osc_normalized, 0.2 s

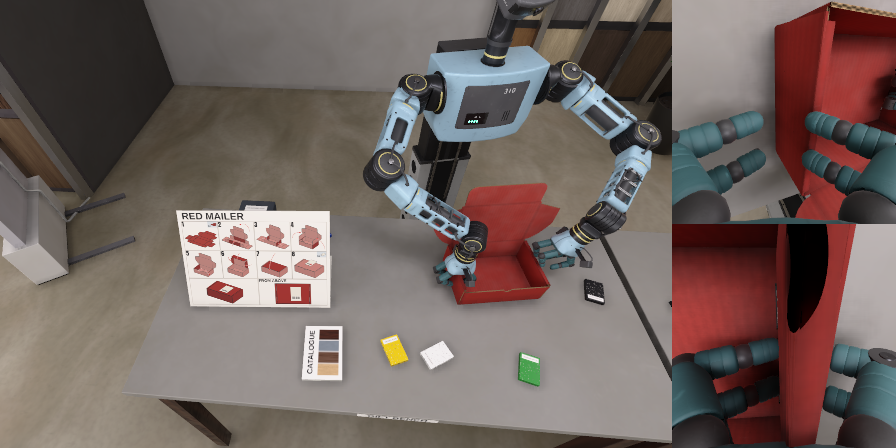R 459 -161 0, 0 -6 -100, -8 -99 6, 3, tips 19 -9 105, 19 11 107, -19 10 107, -19 -9 106. L 478 103 63, -3 -42 -91, -6 -91 42, 30, tips 19 23 109, 19 -23 109, -19 -23 109, -19 23 109. Base. Camera 1011 -606 986, -65 10 -75, 16 99 -1

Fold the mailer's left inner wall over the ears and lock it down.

[0.000, 0.000, 0.000, 0.000, 0.000, 0.000, 1.00, 0.000, -0.011, 0.011, 0.000, 0.021, 0.027, 0.000, 0.022, 0.027, 0.000, -0.020, 0.026, 0.000, 0.000, 0.000, 0.000, 0.000, 0.000, 0.50, 0.000, 0.000, 0.000, 0.000, 0.000, 0.000, 0.000, 0.000, 0.000, 0.000, 0.000, 0.000, 0.000, 0.000, 0.000]
